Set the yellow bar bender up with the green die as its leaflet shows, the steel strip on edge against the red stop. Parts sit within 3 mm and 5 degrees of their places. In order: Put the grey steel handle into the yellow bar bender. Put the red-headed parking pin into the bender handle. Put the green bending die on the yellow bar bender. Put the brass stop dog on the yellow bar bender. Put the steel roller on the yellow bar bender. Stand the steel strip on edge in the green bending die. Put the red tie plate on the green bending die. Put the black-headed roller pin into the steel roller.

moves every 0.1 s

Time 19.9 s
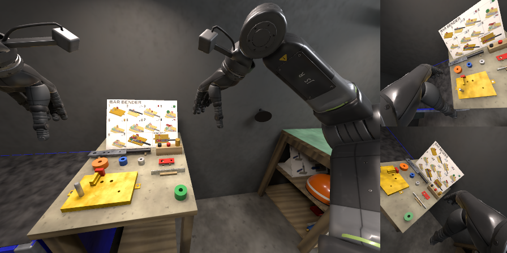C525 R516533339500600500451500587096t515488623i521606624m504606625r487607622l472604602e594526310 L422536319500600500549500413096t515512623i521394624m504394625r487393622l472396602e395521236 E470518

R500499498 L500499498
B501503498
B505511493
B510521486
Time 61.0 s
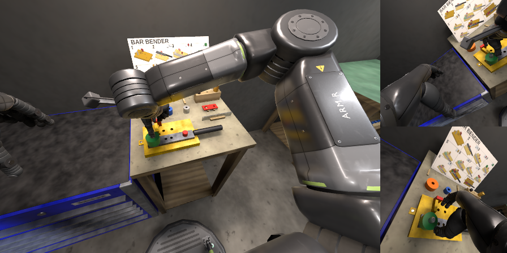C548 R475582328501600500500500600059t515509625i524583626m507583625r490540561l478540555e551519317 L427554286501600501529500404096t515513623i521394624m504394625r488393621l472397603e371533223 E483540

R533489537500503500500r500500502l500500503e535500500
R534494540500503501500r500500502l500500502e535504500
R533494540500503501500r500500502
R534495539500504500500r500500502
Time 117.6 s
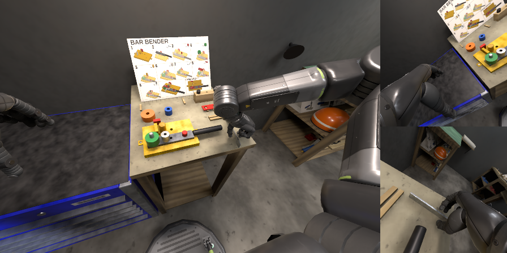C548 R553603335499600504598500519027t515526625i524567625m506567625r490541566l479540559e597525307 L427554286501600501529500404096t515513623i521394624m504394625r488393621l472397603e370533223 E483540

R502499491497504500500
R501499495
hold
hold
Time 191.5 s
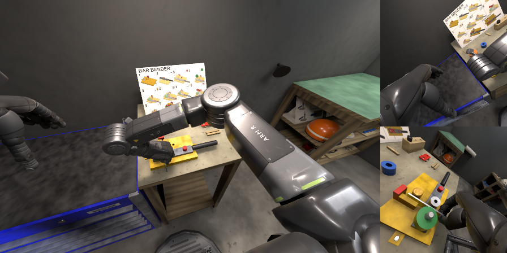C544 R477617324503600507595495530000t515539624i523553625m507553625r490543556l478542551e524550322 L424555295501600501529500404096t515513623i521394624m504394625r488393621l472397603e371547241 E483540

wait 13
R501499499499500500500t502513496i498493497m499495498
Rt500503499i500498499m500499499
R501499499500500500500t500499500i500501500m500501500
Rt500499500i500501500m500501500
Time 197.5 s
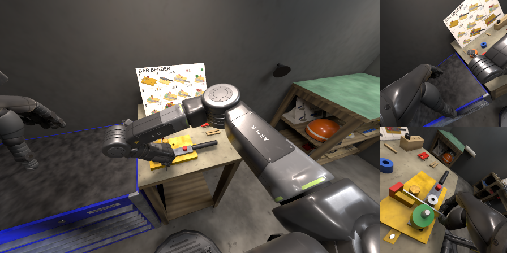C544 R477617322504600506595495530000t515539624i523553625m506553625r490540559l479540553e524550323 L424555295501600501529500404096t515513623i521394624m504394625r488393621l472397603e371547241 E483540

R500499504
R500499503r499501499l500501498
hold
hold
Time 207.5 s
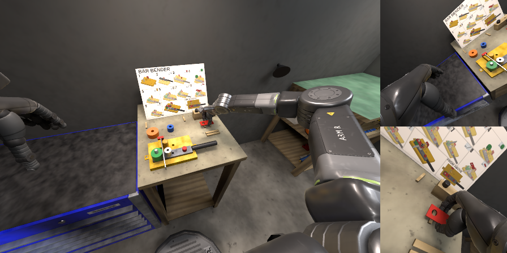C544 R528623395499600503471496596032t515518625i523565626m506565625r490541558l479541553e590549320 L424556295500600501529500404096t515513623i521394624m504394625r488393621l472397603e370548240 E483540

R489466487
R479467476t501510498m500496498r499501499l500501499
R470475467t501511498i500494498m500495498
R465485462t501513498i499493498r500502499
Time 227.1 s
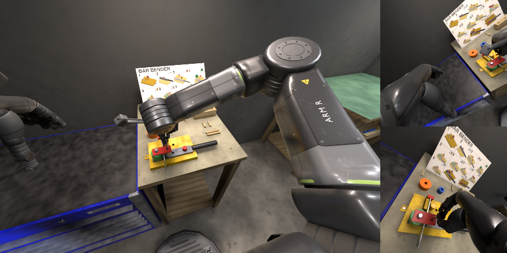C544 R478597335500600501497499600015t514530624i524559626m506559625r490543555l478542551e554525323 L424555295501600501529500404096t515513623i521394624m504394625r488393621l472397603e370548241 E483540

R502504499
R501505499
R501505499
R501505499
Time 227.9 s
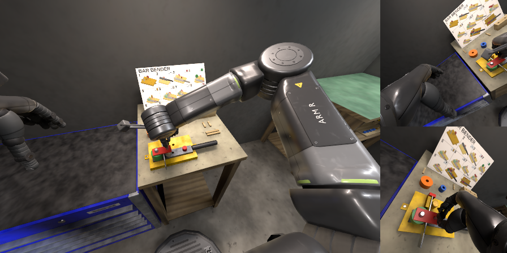C544 R478602335500600501497499600015t514530624i524559626m506559625r490543555l478542551e553527324 L424555295501600501529500404096t515513623i521394624m504394625r488393621l472397603e370548241 E483540

R501505500
R501505499
R501505499
R501505499
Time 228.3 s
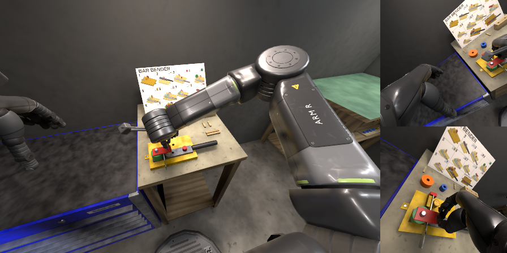C544 R478604335500600501497499600015t514530624i524559626m506559625r490543555l478542551e552529324 L424555295501600501529500404096t515513623i521394624m504394625r488393621l472397603e370548241 E483540

R501505499
R501505499
R502505500
R502504500t502512496m500496498
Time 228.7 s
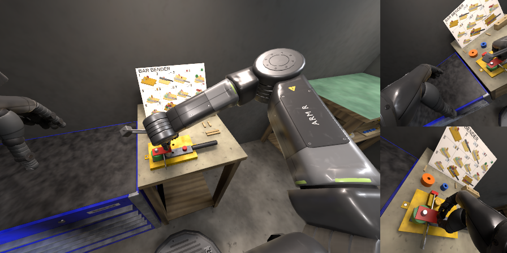C544 R478607335500600501497499600015t514530624i524559626m506559625r490543555l478542551e552530325 L424555295501600501529500404096t515513623i521394624m504394625r488393621l472397603e370548241 E483540

R501504499
R501505499
R501506499
R501505499
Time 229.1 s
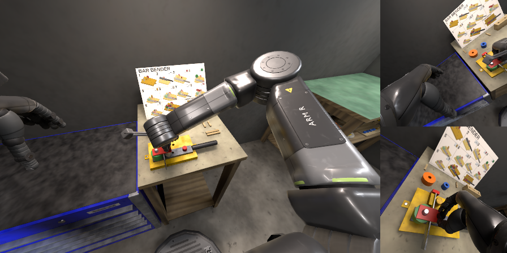C544 R478610335500600501497499600015t515530624i524560626m506560625r490543555l478542551e551532325 L424555295501600501529500404096t515513623i521394624m504394625r488393621l472397603e370548241 E483540

hold
hold
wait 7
Rt502511497i499492497
hold
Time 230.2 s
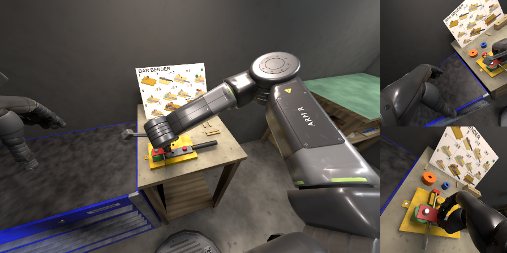C544 R478610335500600501497499600015t515530624i524559626m506560625r490543555l478542551e551532325 L424555295501600501529500404096t515513623i521394624m504394625r488393621l472397603e370548241 E483540

Rt501506499i499496499m500497499
R501499500t500501500i499500500m500499500
R501498500t500499500i500501500m500501500
Rt500499500i500502500m500502500
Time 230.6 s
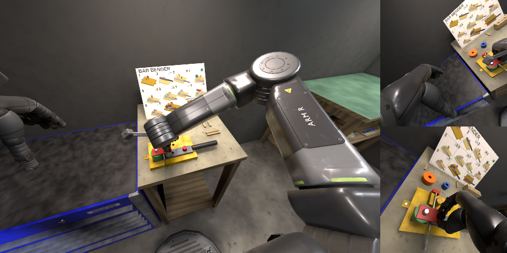C544 R478610335500600501497499600018t514528624i524561626m506561625r490543555l478542551e551532325 L424555295501600501529500404096t515513623i521394624m504394625r488393621l472397603e370548241 E483540

R501497499t500498500i500502500m500503500
R502495499t500498500i500503500m500503500
R502489499t500493500i500510500m500509500r500499502l500499501
R503479500t501488500i500514500m500514500r500498506l501498505
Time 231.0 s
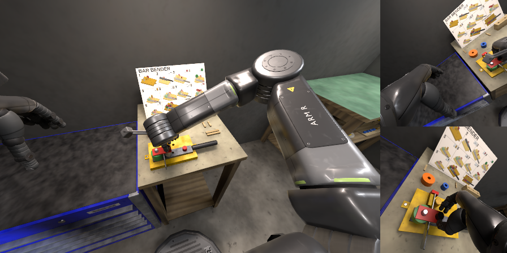C544 R478608335500600501497499600025t514525624i524565626m506565625r490543556l478541551e552531325 L424555295501600501529500404096t515513623i521394624m504394625r488393621l472397603e370548241 E483540

R507468499t501484500i500517500m500517500r500498504l500499504
R515460498t500482500i500517500m500517500r500497504l500499503
R522460497t500482500i500517500m500517500r500498504l500500502
R526466496t500482500i500517500m500517500
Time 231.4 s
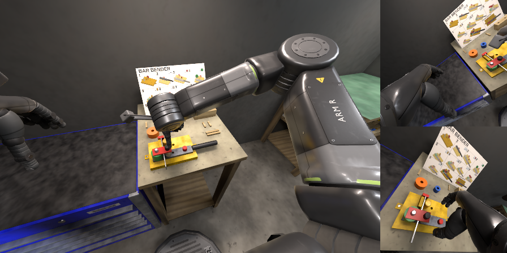C544 R485592334500600501497499600074t515501625i524591626m506590626r490539563l478540556e560523322 L424555295501600501529500404096t515513623i521394624m504394625r488393621l472397603e370548241 E483540

R524478496499500500500t500483499i500513500m500517500l501500502e527486491
R519492498i500509499m500513499r500500502e518493494
R512501499i500507498l500500502e511500498
R506503499m500503500r500501501l500500502
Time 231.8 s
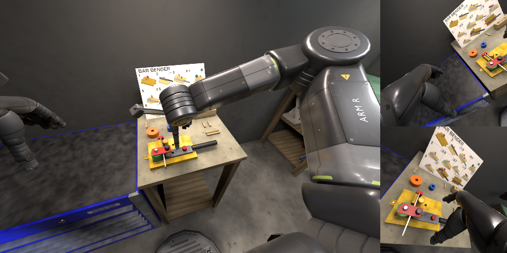C544 R491588334500600500497500600096t515488623i524601626m506605625r490539565l479540558e568520320 L424555295501600501529500404096t515513623i521394624m504394625r488393621l472397603e370548241 E483540

Rr500501501
hold
hold
hold
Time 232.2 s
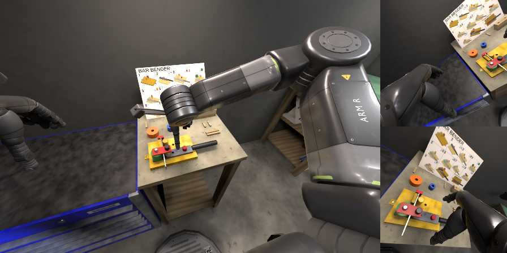C544 R491589333500600500497500600096t515488623i524603625m506606626r490540566l478540559e568520319 L424555295501600501529500404096t515513623i521394624m504394625r488393621l472397603e370548241 E483540

hold
hold
hold
hold
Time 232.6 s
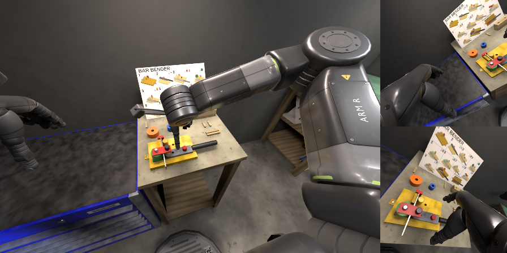C544 R491589333500600500497500600096t515488623i524603625m506606626r490540566l478540559e568520319 L424555295501600501529500404096t515513623i521394624m504394625r488393621l472397603e370548241 E483540

hold
hold
hold
hold
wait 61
done
